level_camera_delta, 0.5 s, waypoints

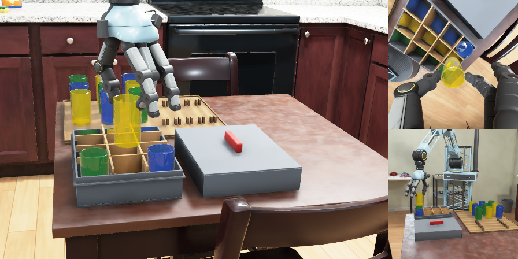R -121 274 962, 3 100 -2, 78 -3 -62, 50, tips 0 -38 175, 30 95 177, 0 35 178, -30 95 176. Camera 1247, 1 33 94, 100 -3 0

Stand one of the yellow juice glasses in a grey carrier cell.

R500505495499500500485t500513497i500500500m500480495r500500500
